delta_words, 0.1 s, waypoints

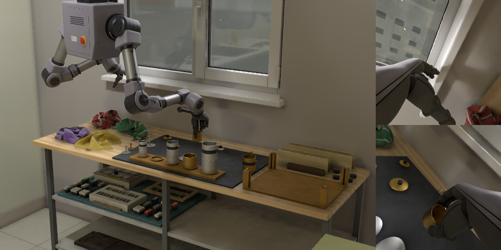R 52 848 2693, 1 100 -1, 27 1 96, 41, tips 15 19 124, 23 74 125, 5 74 125, -12 42 56, -28 39 52. L -385 685 3197, -21 81 55, -65 31 -69, 96, tips 15 12 123, 26 -105 124, 5 -106 125, -16 -106 122, -40 -102 103. Base. Camera 970, 0 28 96, 100 -1 0

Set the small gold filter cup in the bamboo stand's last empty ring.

R left 50 up 5 near 29 ccw 3 close 14t501521495i499488498m500489498r500499500l500499501 L up 1 tipaway 0 B500500500
